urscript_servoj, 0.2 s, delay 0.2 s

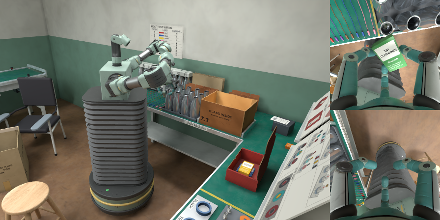R joints 117 43 -89 126 -101 115 26, 360 -172 270, 0 0 -100, -94 -34 0, 40, tips 0 -28 133, 24 14 133, -24 14 133. L joints 121 43 -94 126 -98 110 27, 359 169 270, 0 0 -100, 94 -34 0, 54, tips 0 44 147, 25 -16 146, -27 -16 146. Torso joints 280. Base. Camera 330 -1560 801, 2 91 -41, 100 -1 1
servoj([2.0375, 0.7453, -1.5513, 2.1928, -1.7711, 2.0125, 0.4510]) # right
rq_move(183) # right
set_thumb([0.000, -0.028, 0.133]) # right
set_index([0.024, 0.014, 0.133]) # right
set_middle([-0.024, 0.014, 0.133]) # right
servoj([2.1086, 0.7427, -1.6447, 2.1941, -1.7061, 1.9232, 0.4747]) # left
rq_move(158) # left
set_thumb([0.000, 0.044, 0.147]) # left
set_index([0.025, -0.016, 0.146]) # left
set_middle([-0.027, -0.016, 0.146]) # left
set_torso([0.280])
set_base([0.000, 0.000, 0.0000])

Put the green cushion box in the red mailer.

servoj([2.0392, 0.7388, -1.5476, 2.1966, -1.7689, 2.0136, 0.4615]) # right
set_index([0.025, 0.014, 0.133]) # right
servoj([2.1106, 0.7516, -1.6429, 2.2020, -1.7054, 1.9230, 0.4748]) # left
rq_move(185) # left
set_thumb([0.000, 0.027, 0.144]) # left
set_index([0.024, -0.005, 0.144]) # left
set_middle([-0.027, -0.008, 0.144]) # left
set_base([0.044, -0.055, -0.1028])
